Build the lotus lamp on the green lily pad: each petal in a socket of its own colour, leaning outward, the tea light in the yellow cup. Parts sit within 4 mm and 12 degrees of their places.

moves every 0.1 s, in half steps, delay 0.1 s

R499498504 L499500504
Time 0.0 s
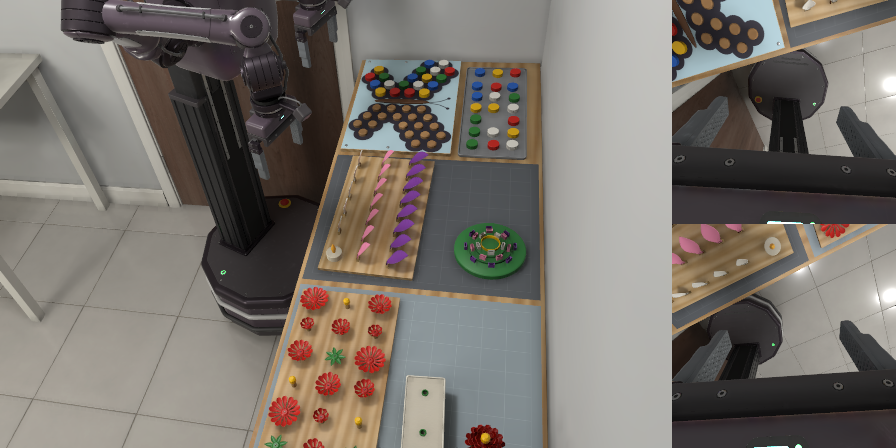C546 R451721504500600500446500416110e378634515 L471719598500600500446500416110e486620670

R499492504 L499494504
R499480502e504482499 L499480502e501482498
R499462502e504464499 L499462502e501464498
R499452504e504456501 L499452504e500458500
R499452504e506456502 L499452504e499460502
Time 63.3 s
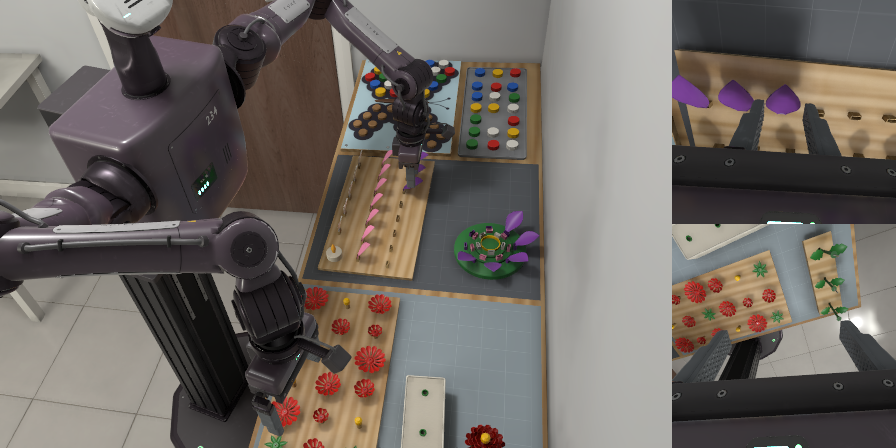C546 R466705361500600500459500409110e392619360 L521783545500600500477500403039e474672585

L498516499500502500500
L498510499
L498504499500500500496
L498502501
hold
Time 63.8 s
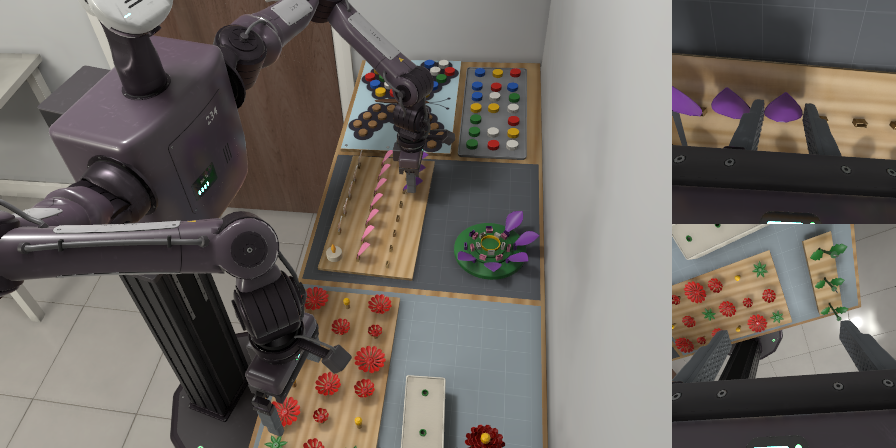C546 R466705361500600500459500409110e392619360 L521787545500600500477500403039e475674584

L498500499
L498500499500500500496
hold
L498498499500500500496
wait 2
L498498499501500498506
L498496499501500498506
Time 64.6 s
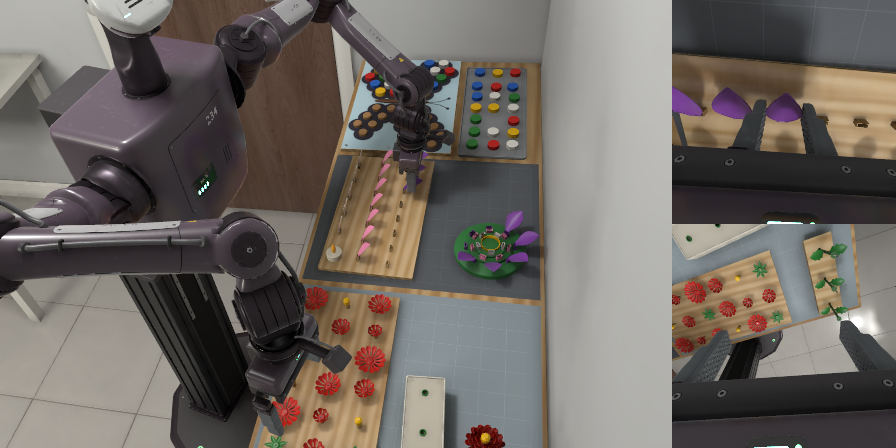C546 R466705361500600500459500409110e392619360 L521787545500600500477500403034e475674584

hold
L498498499500500500506
hold
L496498499500500500506
hold
L498498499500500500506
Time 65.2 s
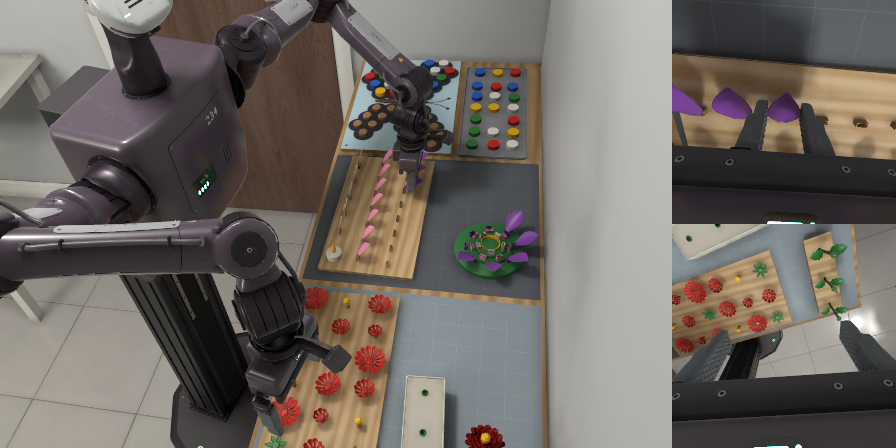C546 R466705361500600500459500409110e392619360 L521787545500600500477500403031e475674584

L498496499
L498486499500500500506
L498472499
L499452498500506500500
L502438492500516500506
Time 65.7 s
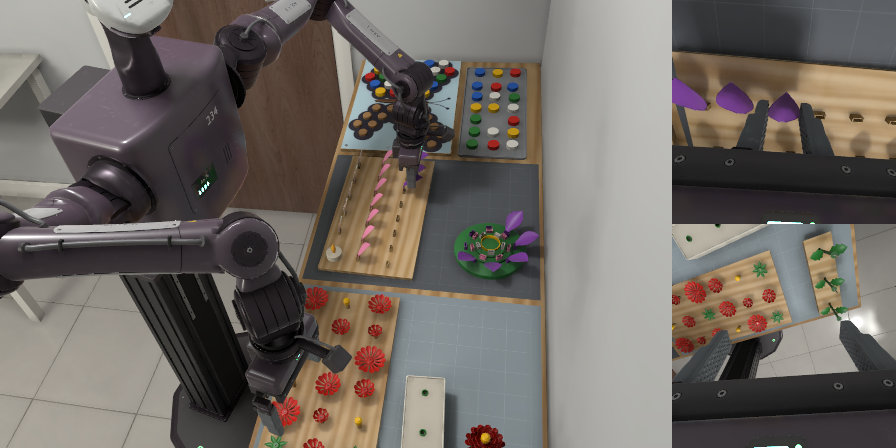C546 R466706361500600500459500409110e392619360 L521782545500600500476500403030e474673585

L507450477498538499500
L513474462498564499500
L519490449499586498500
L526498441499602498500
L527500437498608499500e550516465
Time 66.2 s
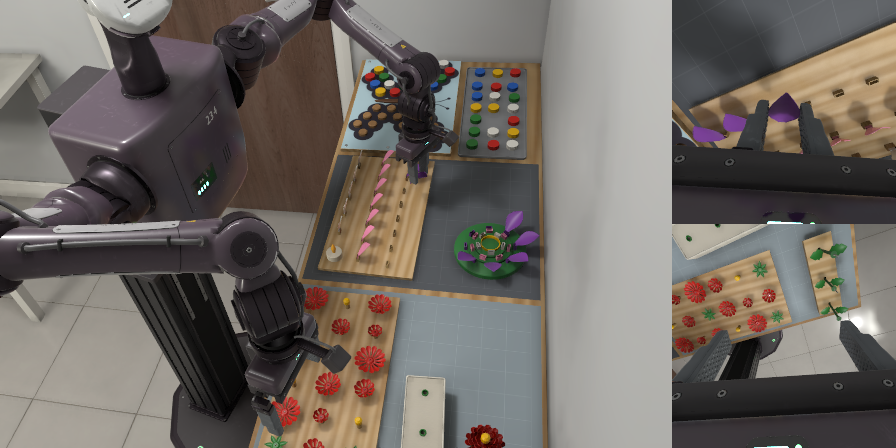C546 R466705361500600500459500409110e392619360 L525774536501600498427499432030e476672584

L525498436498610499500e551508461
L523496436498612499500
L522498438498612499500
L522498438498612501500
L524498438498612501500
